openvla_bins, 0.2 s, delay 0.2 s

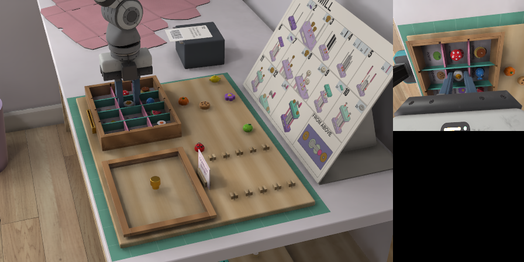R -158 -70 1461, 0 83 56, 96 -16 25, 25. Base. Camera 795, -1 -83 -56

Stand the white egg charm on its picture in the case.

128 129 129 128 128 128 46 128 128 128
